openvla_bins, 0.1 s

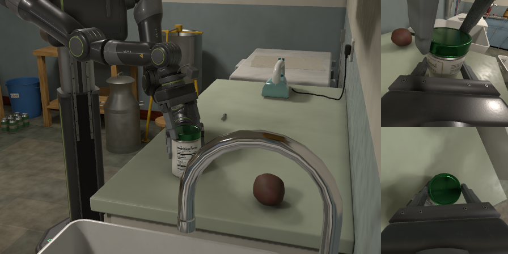R -12 9 1232, 26 96 9, -67 25 -70, 83. L -12 72 1253, 5 55 -83, -100 2 -5, 76. Camera 549, 0 -94 -34

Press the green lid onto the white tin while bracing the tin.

128 125 127 128 128 128 162 128 128 128 128 128 128 146
